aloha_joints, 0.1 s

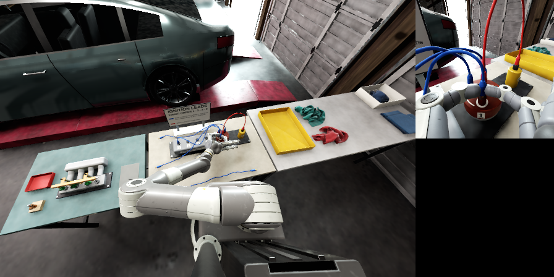R joints -88 89 -41 126 95 -36 130, 548 42 841, 84 -50 -21, -52 -86 -1, 5, tips 0 -19 157, 30 127 155, 0 9 160, -30 125 157. Torso joints 798. Base. Camera 9 155 1653, 54 -2 -84, -3 -100 0
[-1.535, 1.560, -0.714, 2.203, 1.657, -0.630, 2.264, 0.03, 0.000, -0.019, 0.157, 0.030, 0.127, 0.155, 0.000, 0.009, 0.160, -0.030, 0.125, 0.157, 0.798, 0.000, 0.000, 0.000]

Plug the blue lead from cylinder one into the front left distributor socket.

[-1.531, 1.574, -0.705, 2.188, 1.670, -0.632, 2.260, 0.00, 0.000, -0.007, 0.150, 0.030, 0.127, 0.155, 0.000, -0.012, 0.145, -0.030, 0.127, 0.156, 0.797, 0.000, 0.000, 0.000]
